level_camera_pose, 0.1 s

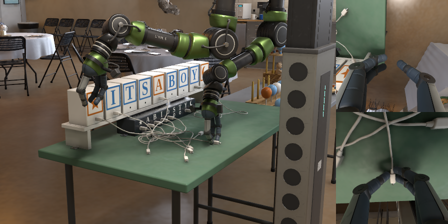R 161 510 1667, 9 100 0, 45 -4 89, 8, tips 0 -13 146, 12 11 147, -12 14 147. L -242 306 1415, -22 97 14, -53 1 -85, 21, tips 0 19 146, 12 -19 146, -12 -19 146. Base. Camera 1328, 0 24 97, 100 1 0
R540628667509600500545496589008t500500500i500500500m500500500 L439576604478597514447501415021t500500500i500500500m500500500 B500500500

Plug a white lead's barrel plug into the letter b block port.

R540628667509600500545496589000t500510496i500493497m500492497 Lt500501500i500499500
